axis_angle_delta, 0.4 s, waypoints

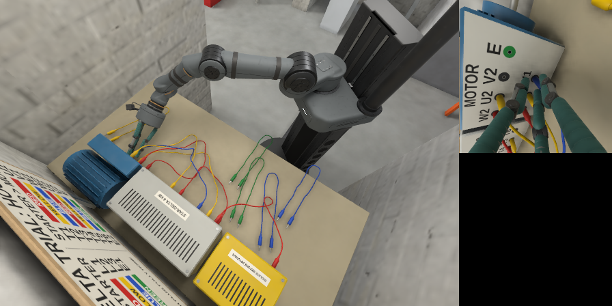R 855 56 64, 64 58 -50, 40 -81 -43, 24. Base. Camera 586 518 831, -13 -43 -90, -97 25 3

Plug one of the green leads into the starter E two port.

position: -8.6 -6.8 3.3; rotation: 0.51 -0.17 0.84 0.4
base: 0.0 0.0 0.0
